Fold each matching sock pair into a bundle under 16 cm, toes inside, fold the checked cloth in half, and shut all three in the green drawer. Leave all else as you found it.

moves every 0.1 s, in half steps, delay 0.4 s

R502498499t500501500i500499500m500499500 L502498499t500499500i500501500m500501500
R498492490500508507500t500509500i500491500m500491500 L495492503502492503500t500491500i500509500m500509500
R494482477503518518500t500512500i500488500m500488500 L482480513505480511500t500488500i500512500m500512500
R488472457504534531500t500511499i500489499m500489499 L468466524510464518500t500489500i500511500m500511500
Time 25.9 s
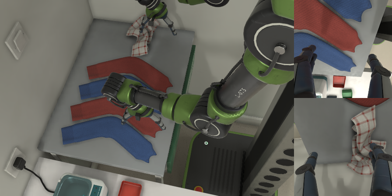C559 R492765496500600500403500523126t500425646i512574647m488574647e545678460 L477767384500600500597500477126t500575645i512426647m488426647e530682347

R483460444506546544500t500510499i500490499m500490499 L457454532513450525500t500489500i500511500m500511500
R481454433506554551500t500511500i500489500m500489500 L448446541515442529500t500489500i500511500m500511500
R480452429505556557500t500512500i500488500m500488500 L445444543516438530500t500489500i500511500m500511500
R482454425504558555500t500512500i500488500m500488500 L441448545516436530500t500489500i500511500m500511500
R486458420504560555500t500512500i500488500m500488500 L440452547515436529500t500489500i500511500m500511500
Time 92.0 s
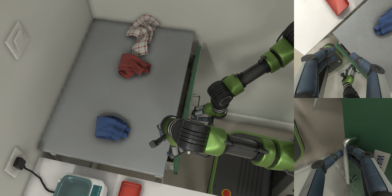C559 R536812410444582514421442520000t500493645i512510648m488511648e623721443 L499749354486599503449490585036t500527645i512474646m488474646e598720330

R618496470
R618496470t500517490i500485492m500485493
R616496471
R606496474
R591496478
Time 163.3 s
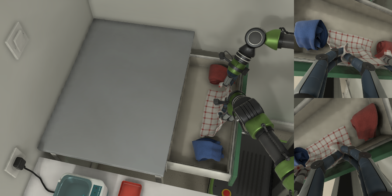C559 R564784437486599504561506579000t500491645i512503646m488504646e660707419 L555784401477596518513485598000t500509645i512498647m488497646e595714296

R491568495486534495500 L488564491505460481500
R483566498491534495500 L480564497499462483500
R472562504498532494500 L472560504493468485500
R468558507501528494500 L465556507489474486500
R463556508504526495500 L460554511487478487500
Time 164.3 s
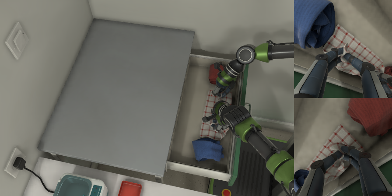C559 R556808437493600500588506548000t500491645i512503646m488504646e651713429 L547808401493600507467491594000t500509645i512497647m488498646e593718309

R496516501501502492500 L496516501
hold
hold
hold
hold
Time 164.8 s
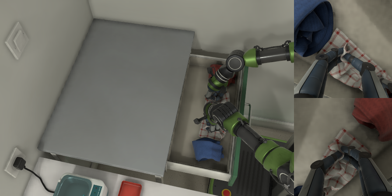C559 R553814437501600501590498544000t500492645i512503646m488504646e643717432 L544814401500600498463502593000t500509645i512497647m488498646e589720318

R502508503t500522488i500483491m500483491 L499508496t500476487i500519490
Rt500511493i500494495m500495495 L498508494t500488493i500507495m500505496
R502508506t500491499i500514500m500514500 L497508492t500509499i500485500m500487500
R502506509t500478501i500520501m500526501 L495508491t500517500i500478500m500473501
R502506509t500475502i500528502m500527502 L495506491t500525502i500478501m500472502
R502506509t500475502i500528501m500525501 L498504491t500525501i500472501m500473501
R503506508t500479501i500524500m500518500 L498504491t500522501i500475500m500479500
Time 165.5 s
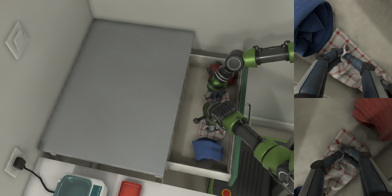C559 R553814438502600501590498544000t500491644i512504646m488505645e642717432 L544814401500600498463502593000t500509645i512496646m488497645e589721319

R501506507t500483501i500518499m500513499 L497504492t500518501i500479500m500484500
R501506507t500486501i500512500m500508500 L495506494i500486500
R499508508t500503500i500497500m500498500 L495506494t500496500i500502501m500503501
R501506507t500517498i500484499m500487499 L494506492t500483497i500515499m500515499
R501506507t500527494i500476497m500479497 L495504491t500474494i500523497m500522497
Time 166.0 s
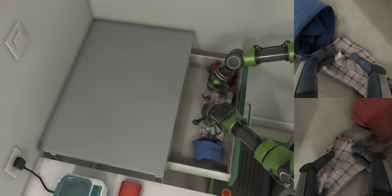C559 R553814439502600501590498544054t500466644i512537645m488536646e642717431 L543814400501600498463502593055t500536645i512465645m488463646e589721319

R502506506t500525494i500479497m500480497 Lt500477493i500521496m500520496
Rt500515496i500486498 L499504498t500486496i500514498m500514498
Rt500504501i500494500m500495500 L500502500t500497501i500506501m500506500
Rt500498504i500499502m500499502 Lt500503504i500501502m500501502
Rt500496504i500501502m500501502 Lt500505504i500499502m500498502
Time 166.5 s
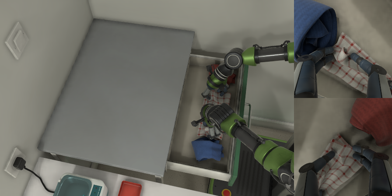C559 R553814441502600501590498544025t500482641i512523644m488524644e641717430 L542814398501600497463503593024t500518641i512478644m488476644e590721318

R502500499t500496503i500502502m500502502 L502500499t500504503i500498502m500498502
R502490499t500496502i500501501m500502502 L502488499t500503502i500498502m500497502
R502476499t500496502i500501501 L502470499t500503501i500497502
R500460500t500496502m500502502 L504450495500502500500t500502501
R501446502500498500500 L509434488501506502500i500499501
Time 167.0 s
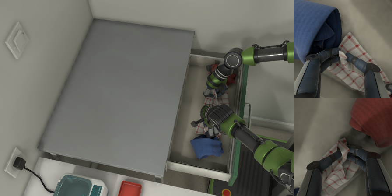C559 R553814441502600501590498544011t500488642i512516645m488516644e641717430 L542814398500600497463503593012t500514643i512486644m488485644e590720318

R499430506501494502500i500501500 L523424462500522503500t500511501i500490501m500491501
R497418510503488500500t500493501i500504501m500503500 L538418435499538506500t500514501i500486501m500487501
R493406518504482502500t500485501i500513501m500511500 L551418415499550508500t500512501
R492398522505478504500m500512500 L555418407499556511500
R491394525505476504500t500491500i500509500m500509500 L556418406497558510500
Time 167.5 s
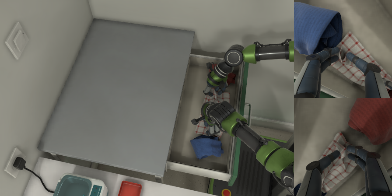C559 R553806441502600501589498545018t500483645i512518646m488519647e645716429 L543804396500600498467502594022t500520645i512481646m488481646e594719313

R490392526505474504500 L556418406497558510500
R489392529505474504500 L557420403497556510500
R489396529505476504500 L555422407499556508500
R491410525507480502500 L549432419499548508500
R495428519504484502500 L539444439499540506500
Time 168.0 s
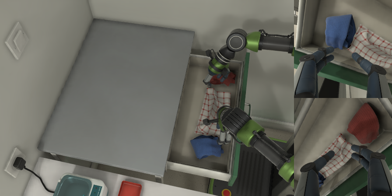C559 R551786445499600504583498556044t500469646i512530647m488530647e647715426 L553788379492600498502502600044t500531646i512470647m488470647e611710296

R497456512503488500500 L525466463
L512484483
L504496495499504498500
R497500500 L499500498
hold
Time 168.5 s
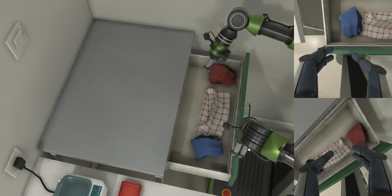C559 R550767450495600508573498569046t500468645i512531647m488531647e643716424 L563773362486599501536504593045t500532646i512469647m488470647e632698294

hold
hold
hold
hold
R498502501 L497502500
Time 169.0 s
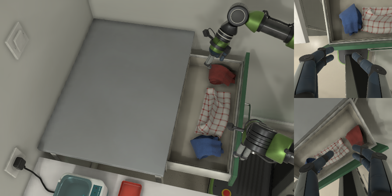C559 R549765451496600508571497570046t500468645i512531647m488531647e643716424 L564772360486599501539504592045t500532646i512469647m488470647e633698295

hold
hold
R498500501
hold
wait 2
L484506522500498500500t500495500i500505500m500505500
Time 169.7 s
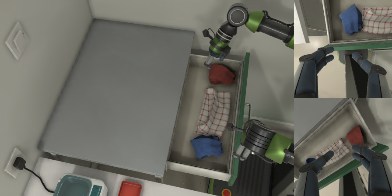C559 R549766451496600508571497570046t500468645i512531647m488531647e643716424 L563772360486599501539504592045t500532646i512469647m488470647e633698296

L469514544500498497500
L449524572501496494500t500499500i500501500m500501500
L437532589501496494500t500493498i500505499m500505499
L430534599501494494500t500499500i500501500m500501500
L430536602502494493500t500494499i500504499m500504499
L432544598502494493500t500501500i500500501m500500501
L438552590501496492500t500502500
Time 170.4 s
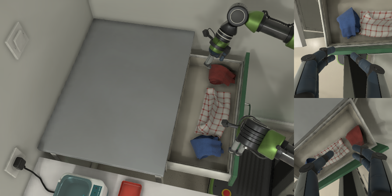C559 R549766451495600508571497570046t500468645i512531647m488531647e642716424 L558775368488599501538504592038t500528646i512473647m488473647e620707298

L447562576500498493500
L455568563500500493500
L465576550499500493500
L470578543500500493500i500500499
L477570533499500493500
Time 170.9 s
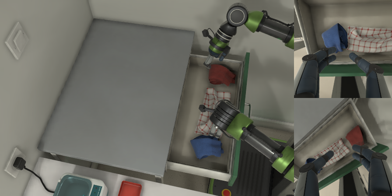C559 R549766451496600508571497570046t500468645i512531647m488531647e642716424 L543785389493600501534501594033t500525645i512475647m488475647e600718313

L482556526501500494500
L490534513
L496516505
hold
hold
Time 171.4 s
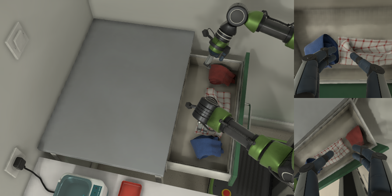C559 R549766451496600508571497570046t500468645i512531647m488531647e642716424 L536801399499600500535501594034t500526645i512475646m488475647e588721325

hold
hold
hold
L503498500
hold
hold
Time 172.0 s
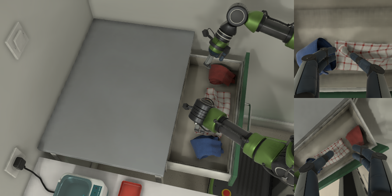C559 R549766451496600508571497570046t500468645i512531647m488531647e642716424 L535804401500600500534500594034t500526645i512475646m488475647e587721326

hold
L502508499498500501500
L502520499
L503532500497500500500
L504538502497500500500
L502538503497500502500
L501530502
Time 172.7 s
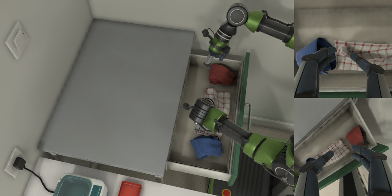C559 R549766451496600508571497570046t500468645i512531647m488531647e642716424 L535805401499600500534501594034t500526645i512475646m488475647e587721326

L502518499498500501500
L502508499
hold
hold
hold
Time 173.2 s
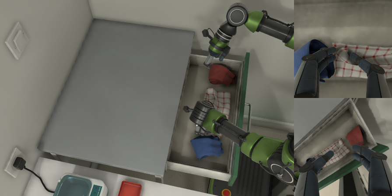C559 R549766451496600508571497570046t500468645i512531647m488531647e642716424 L536812401499600498534503594034t500526645i512475646m488475647e585722328

L502500499t500496500i500504500m500506499
L502502499
L502500499i500504500m500506499
Lt500496500i500504500m500505500
Li500504500m500504500
L502500499t500496500i500504500m500504500
Lt500496500i500504500m500504500
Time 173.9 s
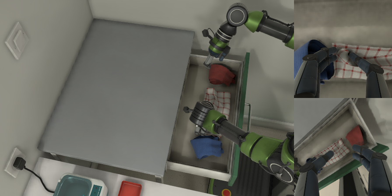C559 R549766451496600508571497570046t500468645i512531647m488531647e642716424 L536813401499600497534503594027t500523645i512478646m488480646e585722328

Li500504500m500504500
Lt500496500i500504500m500504500
Lt500496500i500504500m500505500
Li500504500
L500498500t500496500i500504500m500505500
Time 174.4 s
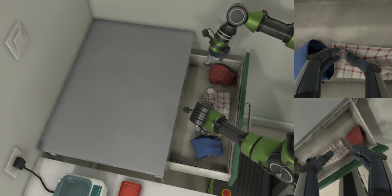C559 R549766451496600508571497570046t500468645i512531647m488531647e642716424 L536813401499600498534503594016t500518645i512483646m488485646e585722328

Lt500496500i500504500m500505500
L500500500t500496500i500505500m500505500
Lt500496500i500505500m500505500
L503498500t500496500i500505500m500505500
L503498500t500495500i500505500m500506500
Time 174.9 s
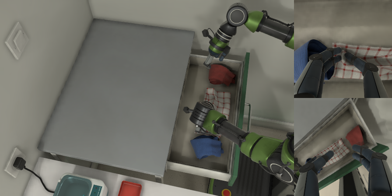C559 R549766451496600508571497570046t500468645i512531647m488531647e642716424 L536813401499600498534503594005t500513645i512489646m488491647e585722328

L502498499500498500500t500495500i500506500m500505499
L499492498500490500500t500499499i500507499
L498484497503480500500t500489495i500509496m500511495
L498476497504468499500t500479489i500516492m500518491
L498472494504460499500t500473484i500520488m500523487
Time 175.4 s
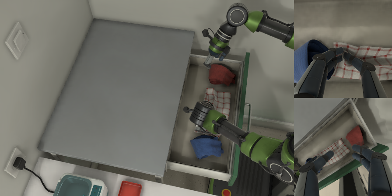C559 R549766451496600508571497570046t500468645i512531647m488531647e642716424 L536813401499600498534503594000t500510646i512494648m488495648e585722328

L495474494503454500500t500473485i500519489
L494482492503454500500t500474485
L494488492501452502500
L494492492500452500500
L492494493500452500500
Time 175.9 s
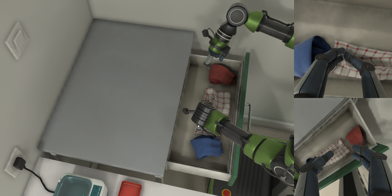C559 R549766451496600508571497570046t500468645i512531647m488531647e642716424 L535809400500600499516501599000t500509646i512497647m488496648e588721324

L492496493500454500500
L494498495501460502500
L496496495501468502500
L498498497501480502500
L499498498
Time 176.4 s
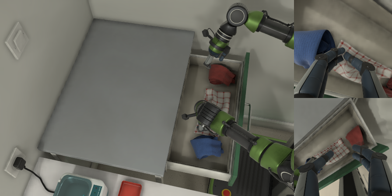C559 R549766451496600508571497570046t500468645i512531647m488531647e642716424 L534806399500600500480500598000t500509646i512497647m488496648e591721321

hold
hold
hold
hold
hold
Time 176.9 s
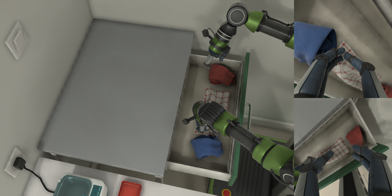C559 R549766451496600508571497570046t500468645i512531647m488531647e642716424 L533806398500600500463500593000t500509646i512497647m488496648e591720320

L495504496505500514500
L490510493511500524500
L489520489512500529500
L494526489511500524500
L498526494
L504524495502500506500
L503516498
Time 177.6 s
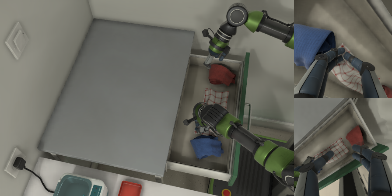C559 R549766451496600508571497570046t500468645i512531647m488531647e642716424 L531808397488599505463490593000t500509646i512497647m488496648e593720317

hold
hold
hold
hold
Lt500475486m500522488
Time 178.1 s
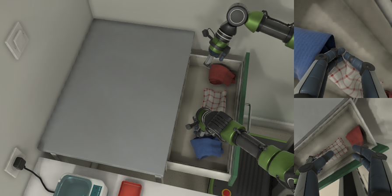C559 R549766451496600508571497570046t500468645i512531647m488531647e642716424 L531812397483598507464487592000t500509646i512497647m488496648e594720316

L501502502t500483490i500510493m500513492
Lt500499497i500495498m500497497
L500500500t500511500i500485500m500485499
Lt500514501i500484501m500484500
Li500486501m500485500
Lt500505500i500494500m500494500
Lt500501500
hold
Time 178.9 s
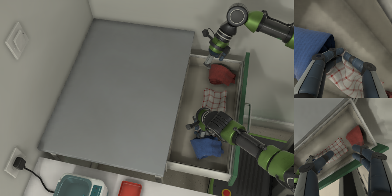C559 R549766451496600508571497570046t500468645i512531647m488531647e642716424 L531812397484598507464487592014t500517645i512485646m488486646e593720316

L502498499t500498500i500501500m500501500
L502486499t500494498i500504499m500503499
L502470499t500492498i500506499m500505499
L502452499t500495498
L502440496t500505502i500497501m500498501
L509432488499506498500i500496501
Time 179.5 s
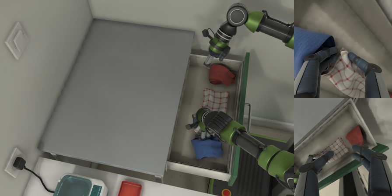C559 R549766451496600508571497570046t500468645i512531647m488531647e642716424 L531811397484598507464487592019t500518644i512481646m488481646e594720316

L519430475497514500500
L539432455494528499500t500502500
L557436436491540502500
L570438423491548502500
L576440419490552500500
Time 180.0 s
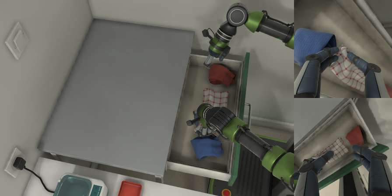C559 R549766451496600508571497570046t500468645i512531647m488531647e642716424 L533798394484598507468488594023t500521646i512481646m488480646e598718311

L576440419490554500500
L576440419488554501500
L574440420488552501500
L573442421490552500500
L563450431490544500500
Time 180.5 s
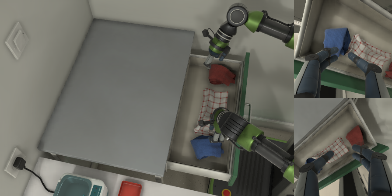C559 R549766451496600508571497570046t500468645i512531647m488531647e642716424 L546786379485599506500494600024t500521645i512481646m488480646e613710300

L551460445492536499500
L530476467494522499500
hold
L504498495
hold
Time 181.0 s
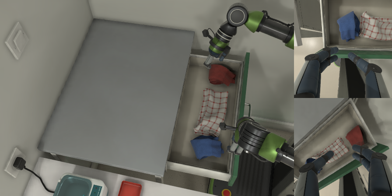C559 R549766451496600508571497570046t500468645i512531647m488531647e642716424 L561774363485599504536502593024t500521645i512481646m488480646e631700296

hold
hold
L519506508497502502500t500496500i500504500m500505500
L537510515495506504500
L551516521492508503500t500496500i500504500
L551520521492508503500t500496499i500503499m500503499
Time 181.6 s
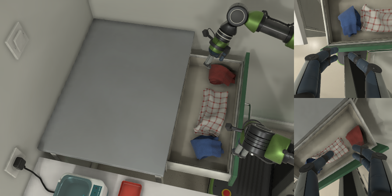C559 R549766451496600508571497570046t500468645i512531647m488531647e642716424 L562773361486599503539502592024t500521645i512481646m488480646e634698297

L551522524494508505500t500499500i500501500m500501500
L551524526494510505500t500497499i500503499m500503499
L553528530495510506500t500493497i500506498m500506498
L549550531503510510500t500500501i500500501m500499501
L543576530511510514500
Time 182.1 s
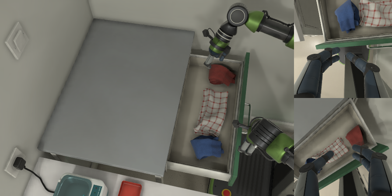C559 R549766451495600508571497570046t500468645i512531647m488531647e642716424 L570776364484599499542508590014t500516645i512485646m488485646e608698274

L529596528521512517500t500504502
L514600527522512516500i500498500
L486576524515502513500
L459546522508492507500
L437518520502484503500
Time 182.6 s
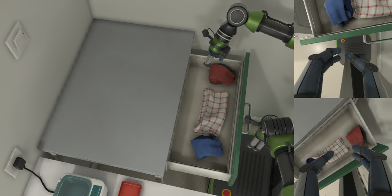C559 R549766451496600508571497570046t500468645i512531647m488531647e642716424 L580789371475597503549510587012t500515645i512486647m488486647e571702275

L426506522502484503500
L413500524504488505500
L400500527505490506500i500499501
L389498530506490505500
L385498531508492507500i500497502
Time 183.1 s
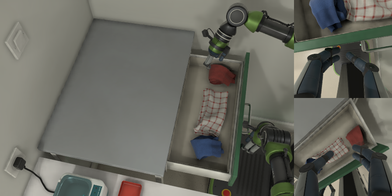C559 R549766451496600508571497570046t500468645i512531647m488531647e642716424 L573799375469595508545507589013t500516646i512486646m488485647e582706279

L385498531508492507500
L385498531508492507500i500496502
L385498531506492505500
L384498529506492505500
L390498527506492505500i500496501
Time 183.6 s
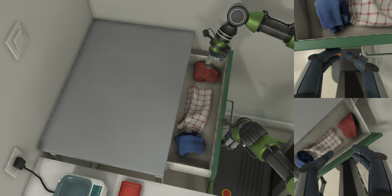C559 R549766451495600508571497570046t500468645i512531647m488531647e642716424 L550799381465593509537505593013t500516646i512487646m488485647e606711294

L398498525505492506500
L420498521504494505500
L439496516i500495502
L454496513
L459496512i500495502
